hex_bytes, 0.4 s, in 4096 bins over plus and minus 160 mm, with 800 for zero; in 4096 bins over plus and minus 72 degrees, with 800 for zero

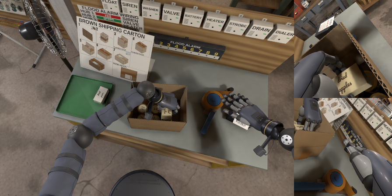R 363 761 213, -12 97 19, -52 -23 83, 27, tips 55 104 74, 26 141 100, 4 151 106, -17 144 98, -40 123 85. L 94 872 284, 0 100 0, -100 0 9, 44, tips 15 -14 124, 24 -74 126, 7 -74 125, -10 -43 56, -22 -41 51. Base. Camera 992, -1 93 37, 100 1 0

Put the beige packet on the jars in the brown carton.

800800800800800800B7B8008008008008008008008008008008008008008008008067FD9C9800800800B0E800800800800800800800800800800800800800800800800800800
